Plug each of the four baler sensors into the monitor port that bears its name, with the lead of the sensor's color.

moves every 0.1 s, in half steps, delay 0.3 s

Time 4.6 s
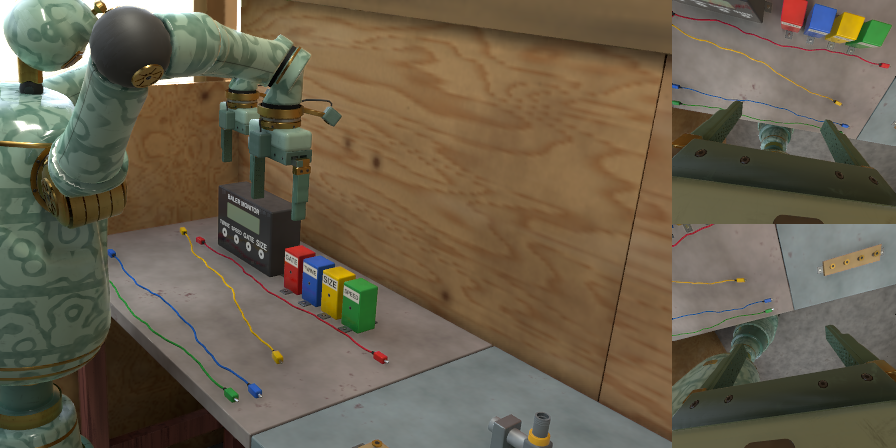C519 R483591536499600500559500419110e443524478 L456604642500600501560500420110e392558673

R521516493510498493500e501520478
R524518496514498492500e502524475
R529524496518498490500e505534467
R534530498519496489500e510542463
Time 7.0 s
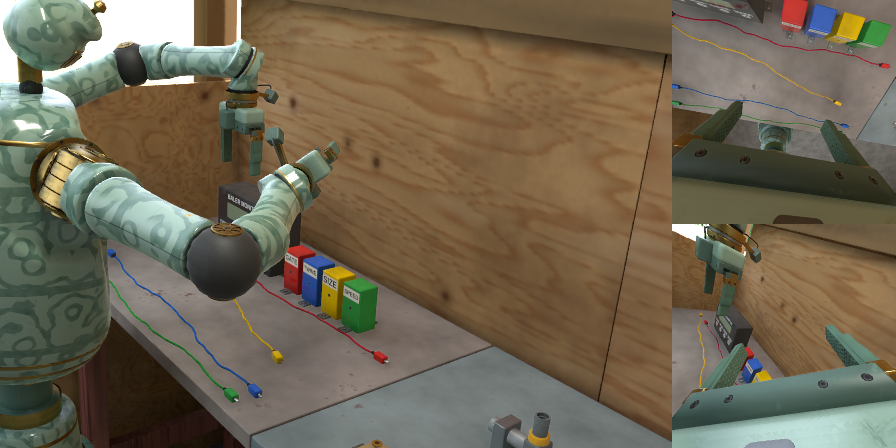C519 R491582596508495600566426491110e472586470 L456604642500600500560500420110e392558673

R431468478516472408500
R422504486510468413500
R417538490502462414500e514492516
R421568493497458418500e520488520
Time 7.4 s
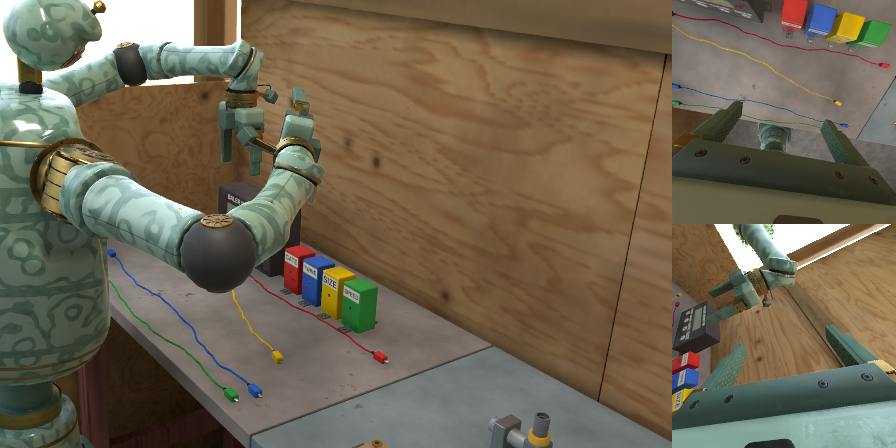C519 R480567591480482596505402482110e471583468 L456604642500600501560500420110e392558673

R424590492492454423500e523490527
R433606488487452425500e525494533
R447614484483452427500e526490534
R465616476480454430500e524486535
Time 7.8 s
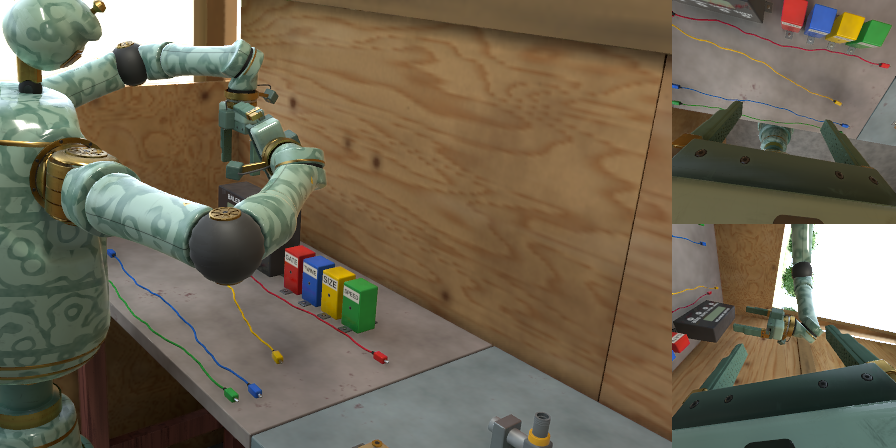C519 R462580590447506584453415477110e474582473 L456604642500600500560500420110e392558673

R484616468477454432500e524482540
R502612460476456434500e520480535
R520600456473458438500e519476538
R535588454471460439500e517474534
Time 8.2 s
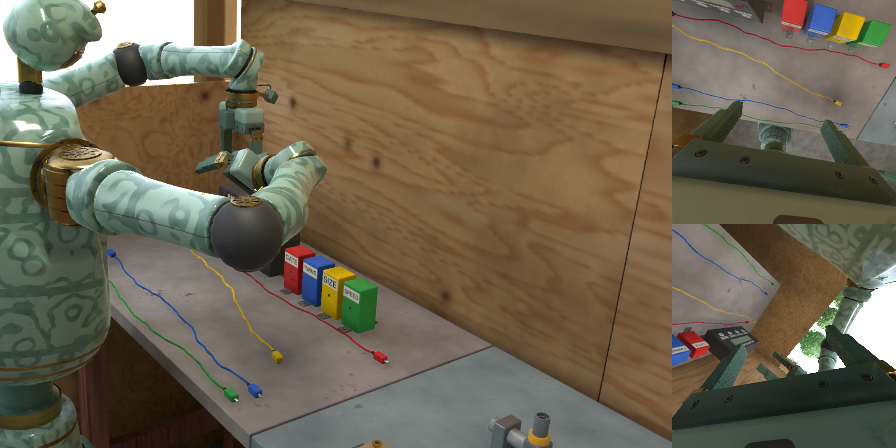C519 R454605585435549558425444465110e480579480 L456604642500600501560500420110e392558673

R549578452470464441500e514474533
R558564453471466445500e511476530
R565548454471470449500e509472531
R570536456472474451500
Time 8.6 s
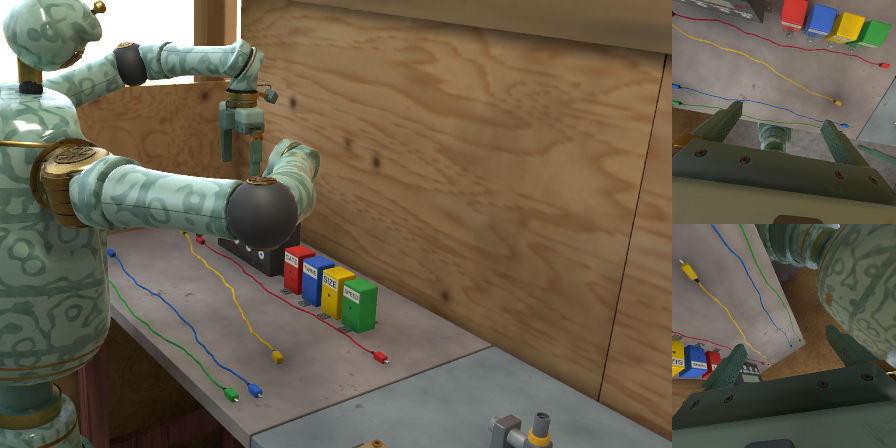C519 R461625574452584527419470450110e483574487 L456604642500600501560500420110e392557673

R572524460473478453500
R571514462472480456500
R567502468474484461500
R561496471478486464500
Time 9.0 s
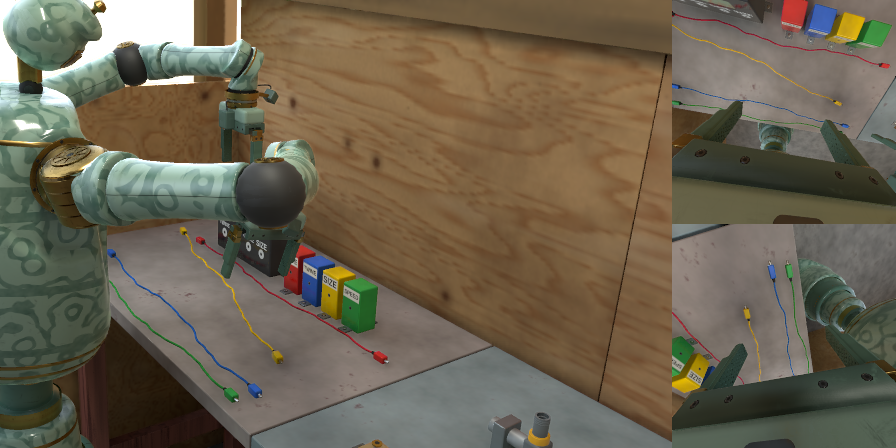C519 R476634564482598500423487438110e485569492 L456604642500600501560500420110e392557673

R556492473481488467500
R549488478483490470500e500484511
R542486482484494474500e500486511
R536486487487494480500e500488511
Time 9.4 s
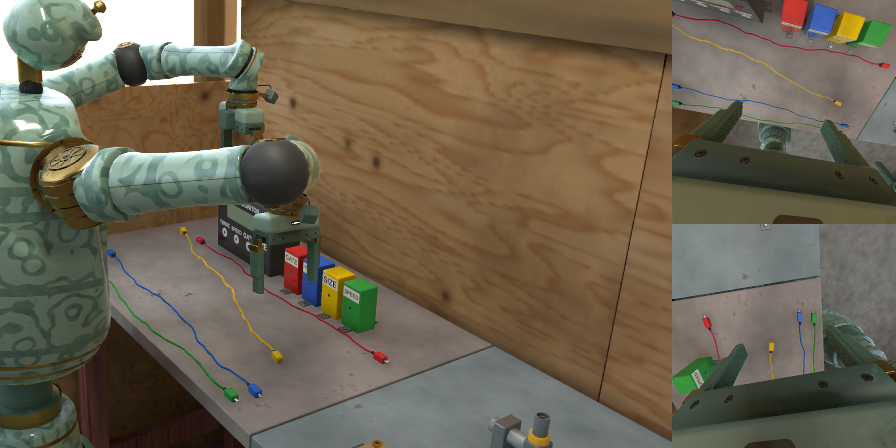C519 R491633557513597481429496430110e485563496 L456604642500600501560500420110e392557673

R530486489488494483500e500486509
R522488490492498486500e500492504
R515492494495498489500
R507494497498498495500
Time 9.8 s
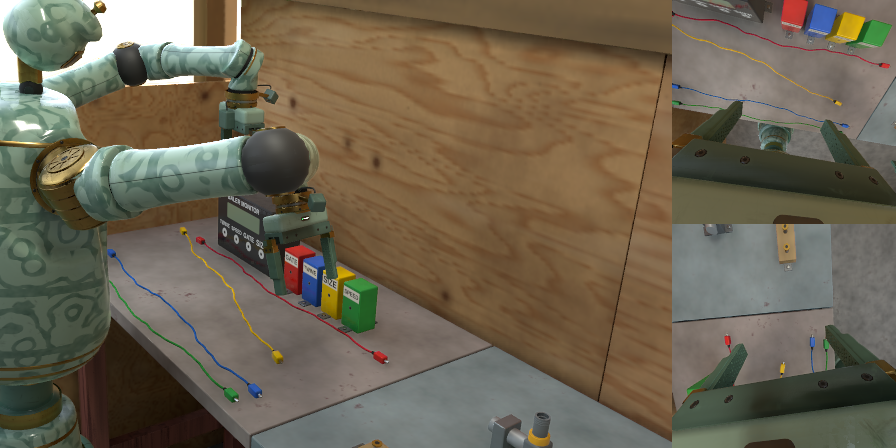C519 R499630554527592473431499427110e485561498 L456604642500600501560500420110e392557673

hold
hold
hold
hold
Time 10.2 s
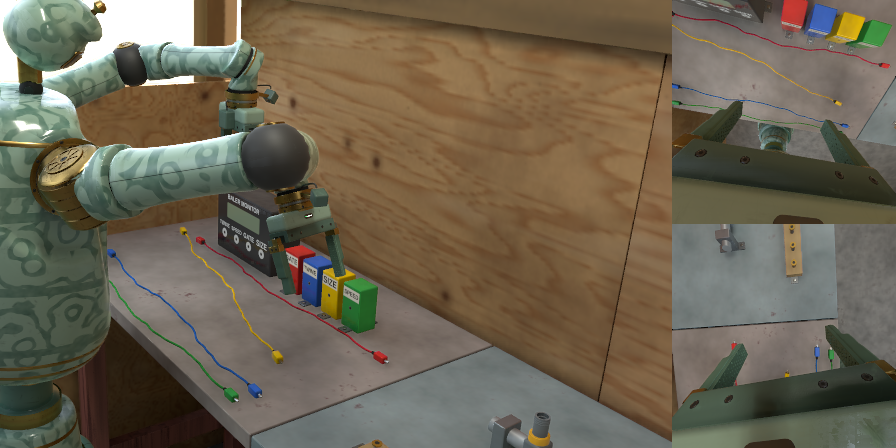C519 R500630553531591471432500427110e485560499 L456604642500600501560500420110e392558673

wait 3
R502506505500500500496 L491512519501494497494
R509512511500500500487 L481528541505486496484
R519520522 L468544566508476492500
R527526532499500498488 L462552582509468490489
R531532536 L458554588509464490500
R535532539500500500489 L457554591509464492490
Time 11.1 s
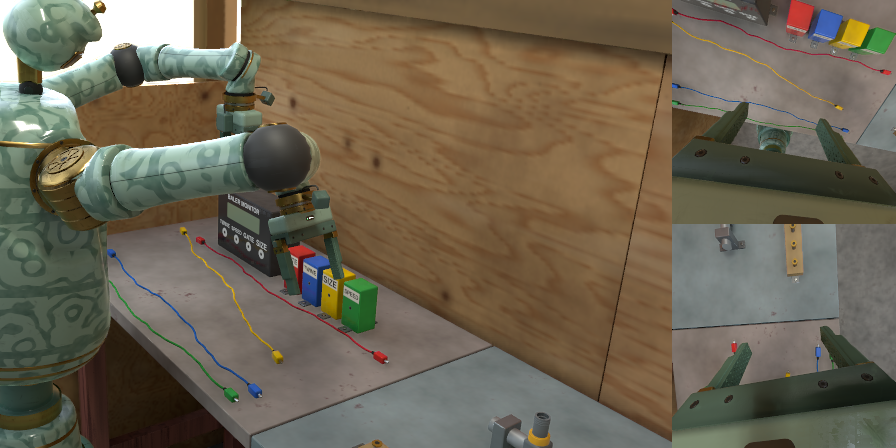C519 R503632556530591471432500427097e486561502 L453609650503600504568501427094e386560679

R535532539 L458552588511466491500
R537532539502500499489 L459552590510466489489e434540533
R537532540 L457552591510464489500
R536532543500500500489 L458552593510464489490
